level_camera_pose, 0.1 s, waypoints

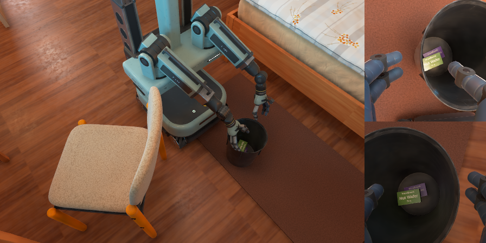R 288 1365 697, 50 83 -25, -54 8 -84, 110, tips 0 -65 145, 12 62 147, -12 62 147. L 411 1346 848, 10 89 -45, -75 -23 -62, 60, tips 0 39 145, 12 -38 146, -12 -38 146. Camera 1681, -4 85 52, 100 4 0
R572841424550583475446508416110t500500500i500500500m500500500 L603837462510589455425477438060t500500500i500500500m500500500

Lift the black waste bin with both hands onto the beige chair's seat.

R564842416552581474443510418110i500501500 L600842462512589455427477436059t500501500
